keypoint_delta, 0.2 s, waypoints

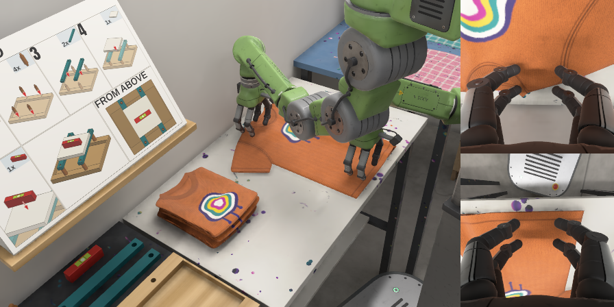R 282 894 1005, 0 100 1, -61 1 -79, 50, tips 19 -33 146, 18 33 146, -18 33 146, -18 -33 147. L -1 896 1225, 0 100 0, -61 0 -79, 50, tips 19 33 146, 18 -33 147, -18 -33 146, -18 33 146. Base. Camera 1735, -5 63 77, 100 8 0

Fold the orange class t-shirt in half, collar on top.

R497513496499501498499500499t500500500i500500500m500500500r500500500 L497514495502499504496500497t500500500i500499500m500500500r500500500 B500500500
